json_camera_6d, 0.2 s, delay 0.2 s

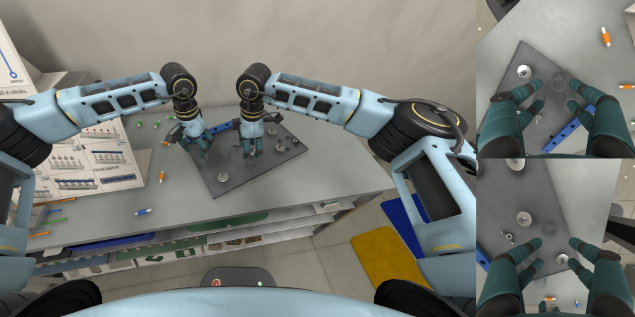R 36 -34 543, 0 62 79, 17 77 -61, 38, tips 18 -27 131, 19 27 131, -19 27 131, -19 -27 131. L -135 -36 544, 0 62 79, -90 -34 26, 38, tips 19 27 131, 19 -27 131, -19 -27 131, -19 27 131. Base. Head 0 52. Camera 552, 0 -61 -79
{"right": {"position": [0.036, -0.034, 0.543], "rotation": [0.986, -0.131, 0.107, 0.169, 0.774, -0.610], "gripper": 0.038, "thumb": [0.018, -0.027, 0.131], "index": [0.019, 0.027, 0.131], "middle": [-0.019, 0.027, 0.131], "ring": [-0.019, -0.027, 0.131]}, "left": {"position": [-0.135, -0.036, 0.544], "rotation": [-0.429, 0.710, -0.559, -0.903, -0.338, 0.264], "gripper": 0.038, "thumb": [0.019, 0.027, 0.131], "index": [0.019, -0.027, 0.131], "middle": [-0.019, -0.027, 0.131], "ring": [-0.019, 0.027, 0.131]}, "base": [0.000, 0.000, 0.000], "head": [0.000, 0.908]}

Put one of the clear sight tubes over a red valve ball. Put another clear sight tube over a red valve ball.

{"right": {"position": [0.049, -0.019, 0.590], "rotation": [0.985, -0.131, 0.108, 0.170, 0.778, -0.605], "gripper": 0.038, "thumb": [0.018, -0.027, 0.131], "index": [0.019, 0.027, 0.131], "middle": [-0.019, 0.027, 0.131], "ring": [-0.019, -0.028, 0.131]}, "left": {"position": [-0.133, -0.022, 0.592], "rotation": [-0.422, 0.716, -0.556, -0.907, -0.335, 0.257], "gripper": 0.038, "thumb": [0.019, 0.028, 0.131], "index": [0.019, -0.027, 0.131], "middle": [-0.019, -0.027, 0.131], "ring": [-0.019, 0.028, 0.131]}, "base": [0.000, 0.000, 0.000], "head": [0.000, 0.907]}
